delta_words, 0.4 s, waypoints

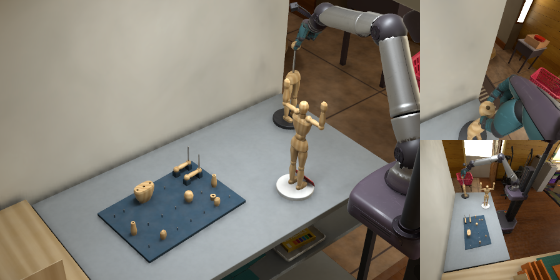R 318 1175 2101, -37 93 9, 21 -1 98, 16, tips 14 25 124, 15 67 125, 6 45 63, -10 43 56, -22 42 51. Base. Camera 1517, 0 61 79, 100 0 0

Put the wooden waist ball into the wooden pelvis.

R left 1 down 45 close 15t501513497i502487496m500500500r500499500l500500500 B500500500
